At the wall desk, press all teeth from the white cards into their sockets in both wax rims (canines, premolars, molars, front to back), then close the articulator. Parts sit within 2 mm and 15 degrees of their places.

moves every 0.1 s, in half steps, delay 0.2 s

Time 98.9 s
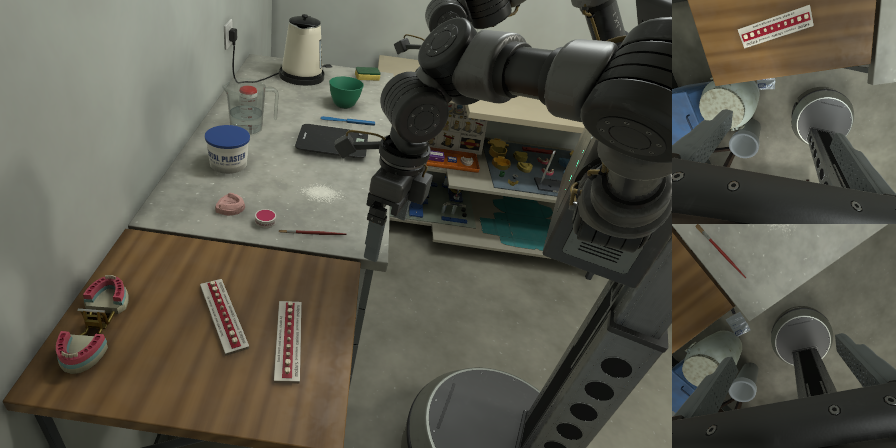C538 R559620494500600500546500589110e624533518 L532624399500600500546500589110e576541356

hold
R500502500 L500502500
R500512500e500512500 L500510500e500512500
R500524500e500524500 L500524500e500524500
R502536501e502538501 L502536501e502538501
R500546500e500544500 L500546500e500546500
R500556500e498550501 L500556500e496552499
R499558502e496550501 L500556500e496552499
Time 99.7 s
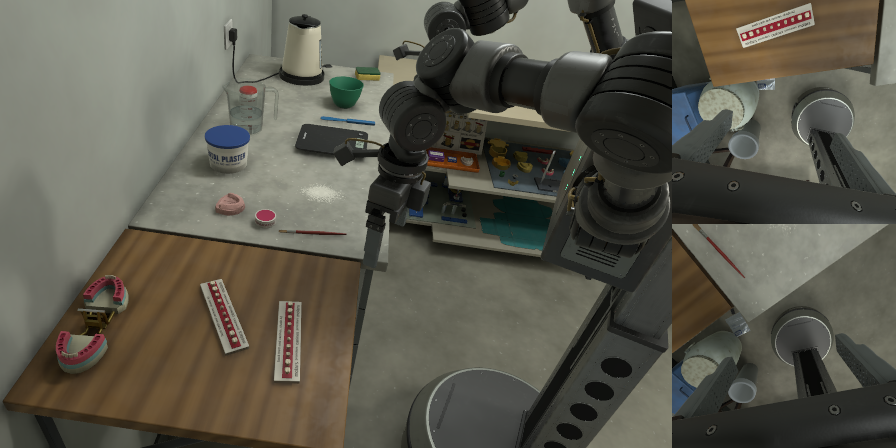C538 R559625494500600500546500589110e624539519 L532629399500600500546500589110e576547356

R499554502e498550501 L500554500e496550499
R500548500e499548502 L499548502e498548499
R502544501e502546501 L502544501e500546500
R502544501e502546501 L502544501e502546501
R502546501e502546501 L502546501e502546501
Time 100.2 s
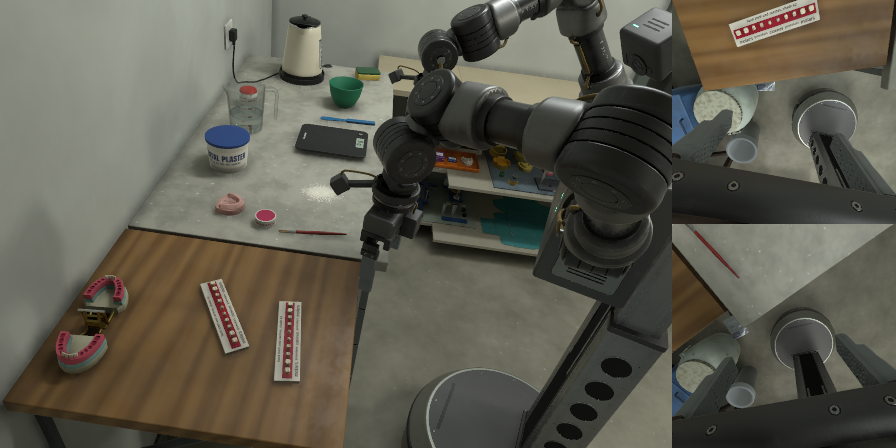C538 R559638494500600500546500589110e623551519 L531642399500600500546500589110e576559355

R500548500e500548500 L500548500e500548500
R500548500e500548500 L500548500e500548500
R500548500e500548500 L500548500e500548500
R500546500e500548500 L500546500e500548500
R500546500e500548500 L500546500e500548500
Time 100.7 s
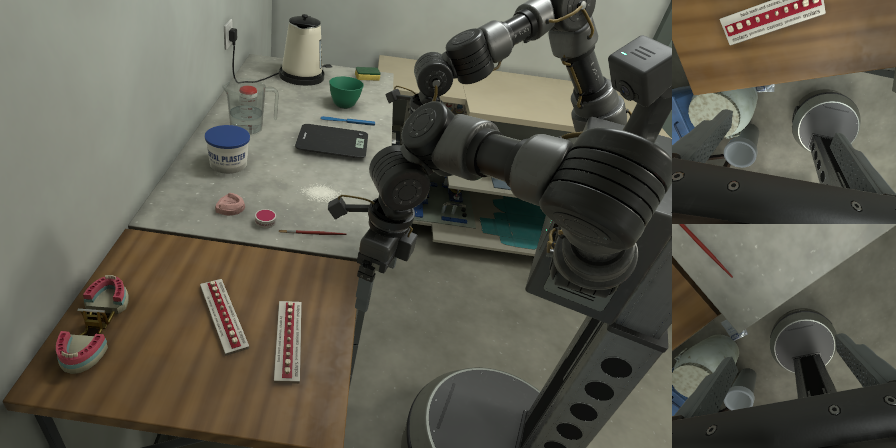C538 R559651494500600500546500589110e623563519 L532655399500600500546500589110e576570355

R500546500e500548500 L500546500e500548500
R502546501e502546501 L502546501e500546500
R499546502e500546500 L500546500e500546500
R499544502e500544500 L499544502e500546500
R500540500e502544499 L499538502e502542501
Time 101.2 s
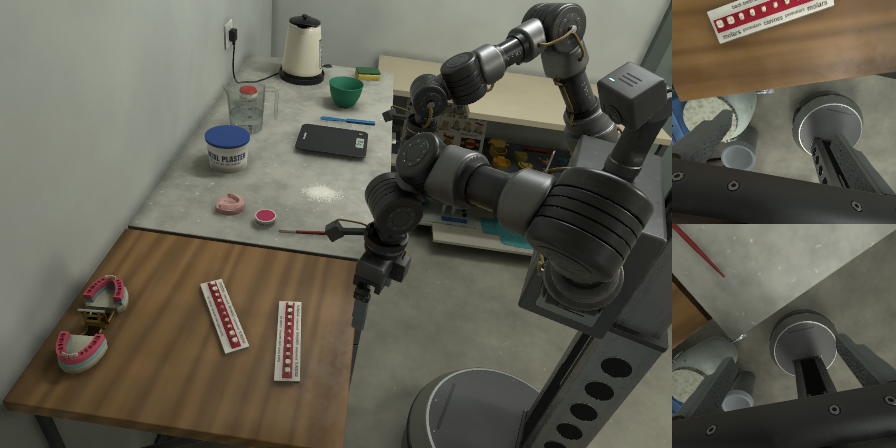C538 R559662494500600500546500589110e623574519 L532666399500600500546500589110e576582355

R502530501e507538498 L502528501e507536504
R502516501e504524499 L502516501e506522502
hold
L500500500
hold
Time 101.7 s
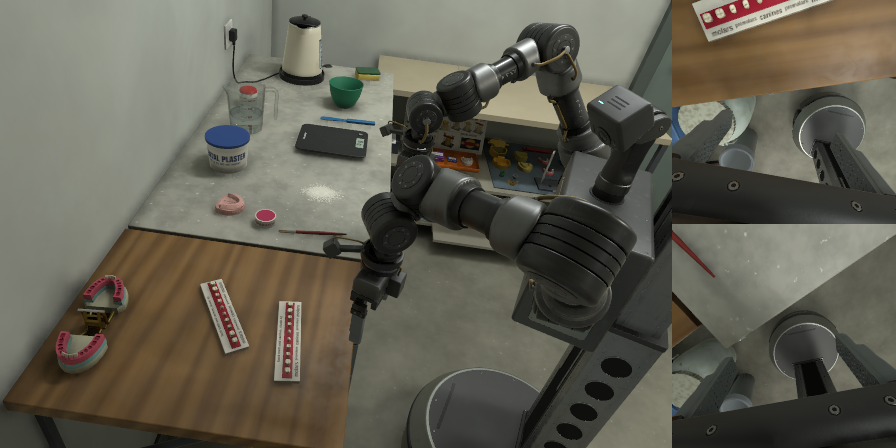C538 R559668494500600500546500589110e624581519 L532672400500600500546500589110e577589356

hold
hold
R500500500 B500500501
B500500505
B500500514
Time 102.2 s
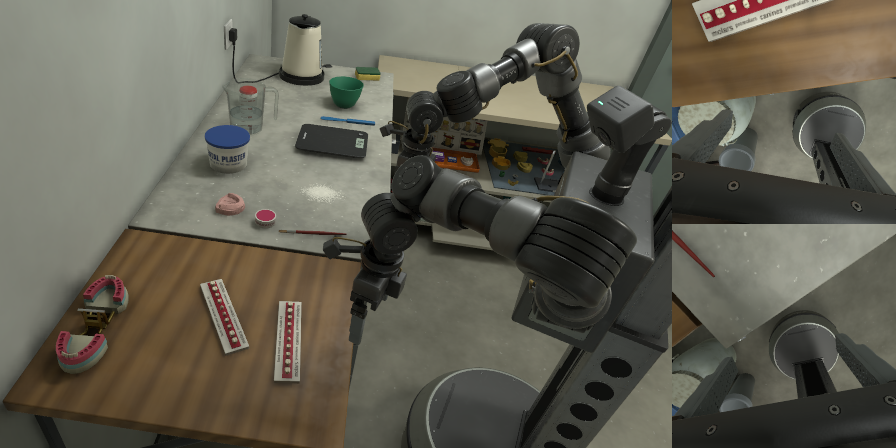C538 R559668494500600500546500589110e624581519 L532672399500600500546500589110e576589356

B500500525
B500500535
R501500496 L501500496 B500500543
B500500552
R501500498 L503500499 B500500559
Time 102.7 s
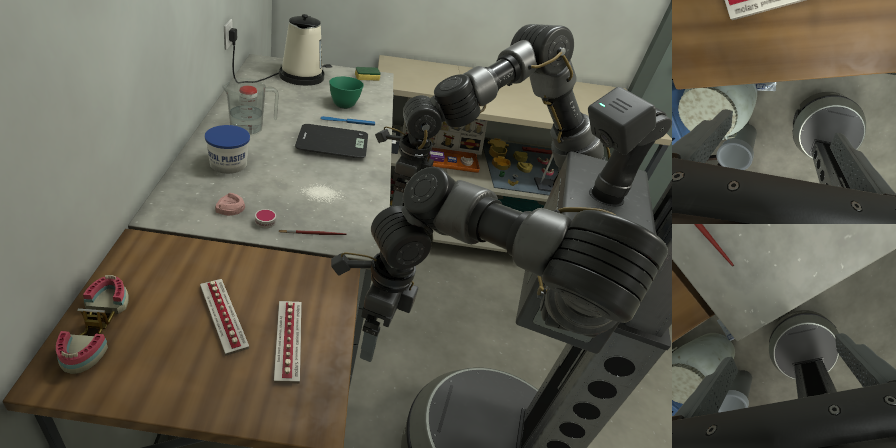C538 R556668483500600500538500593110e618581514 L537672387500600500538500593110e586589348

L503500499 B500500566
B500500572
R501500498 L501500498 B500500577
B500500582
B500500584
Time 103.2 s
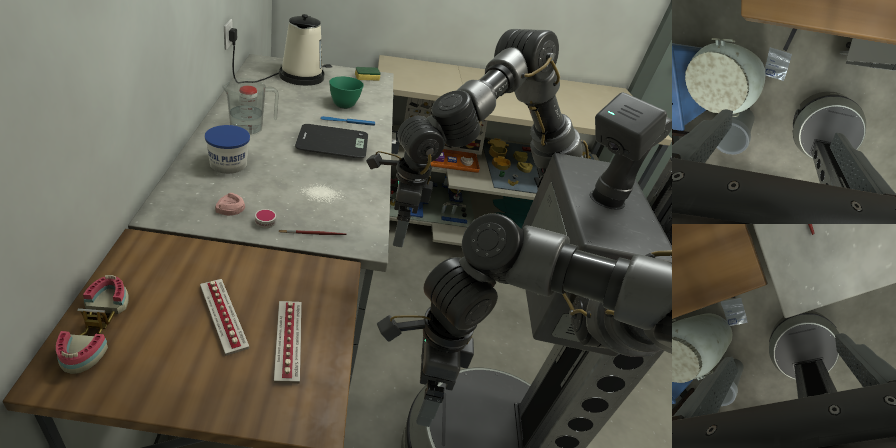C538 R552668456500600500515500599110e605581501 L557672358500600500514500599110e614589331

B500500585
B500500585
B500500586
B500500583
B500500581
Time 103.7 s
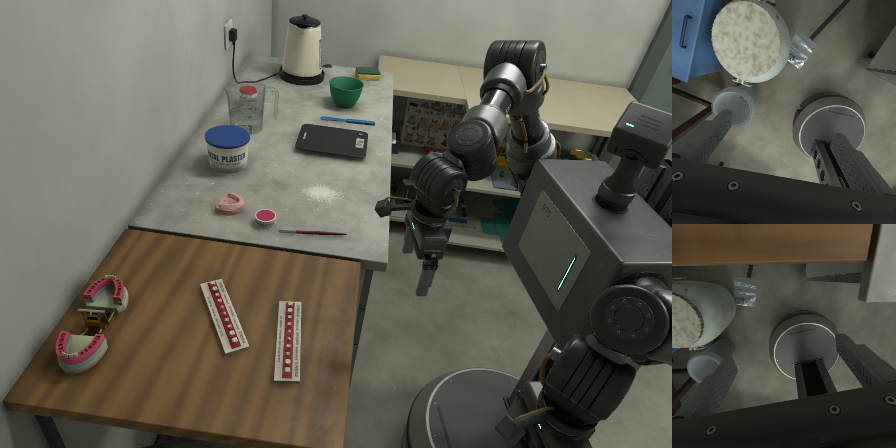C538 R558668418500600500481500598110e594581480 L596672327500600500481500598110e654589321

B500500575
B500500571
B500500564
B500500558
B500500550
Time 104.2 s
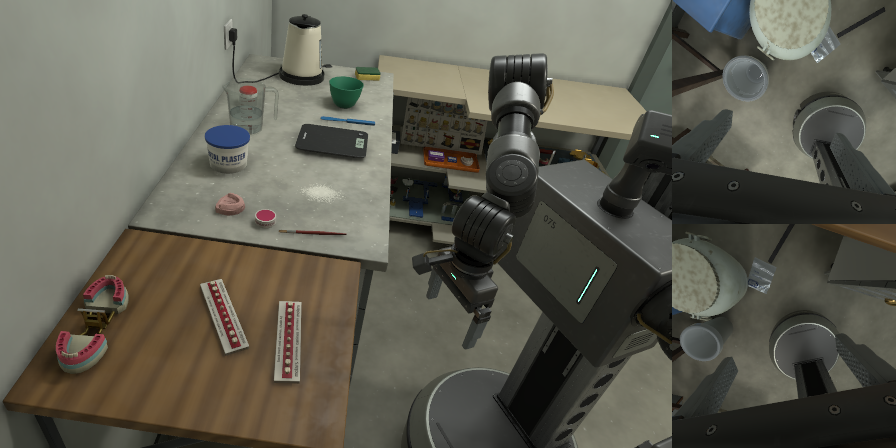C538 R570668393500600500458500591110e590581460 L628672314500600500458500591110e690589323

B500500541
R499500503 B500500532
L497500503 B500500522
R497500503 B500500512
L496500501 B503500505
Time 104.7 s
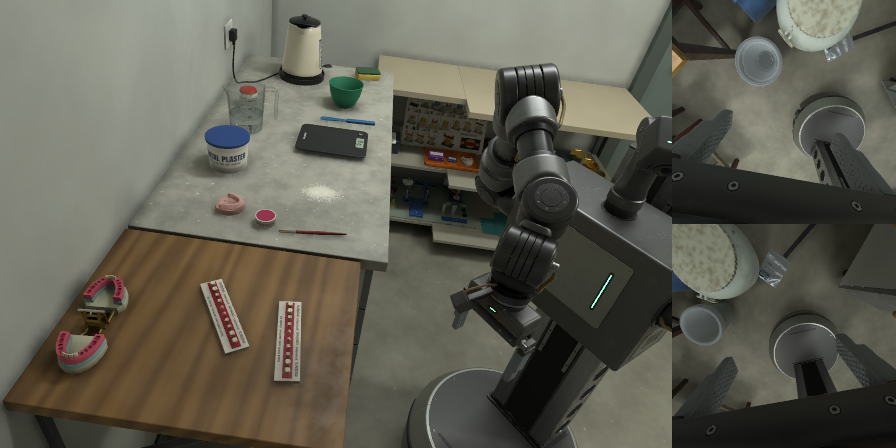C538 R579668381500600500446500584110e590581449 L647672310500600500446500584110e708589327

B513500501
B527500500
B541500499
B552500499
B560500500
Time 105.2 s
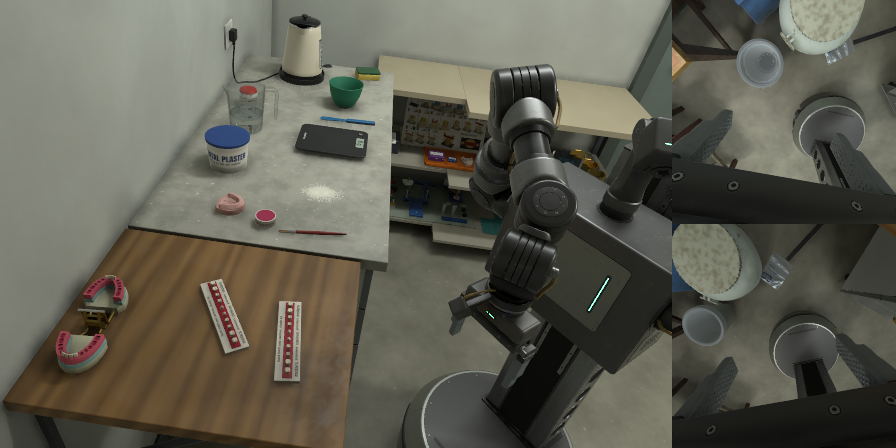C538 R570668374500600500446500584110e582581443 L638672303500600500445500584110e701589322

B562500500
B558500500
B551500500
B540500500
B527500500
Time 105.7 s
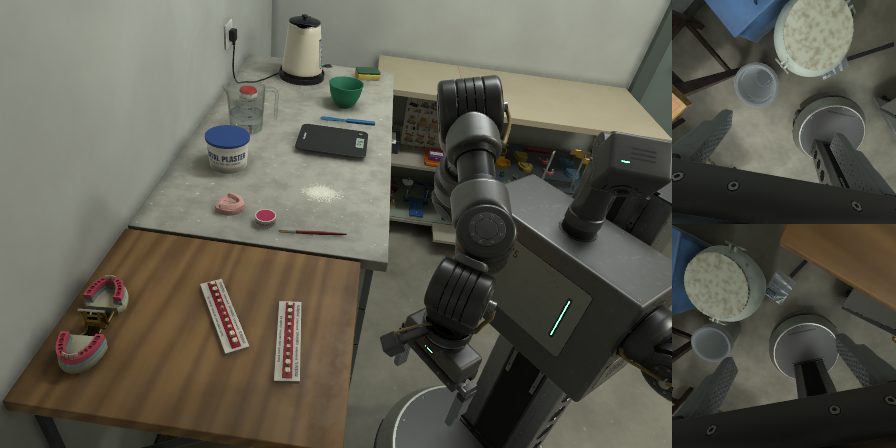C538 R546669358500600500446500584110e557581427 L615673288500600500445500584110e675589306

hold
B501500496
B498500490
B499500482
B500500474
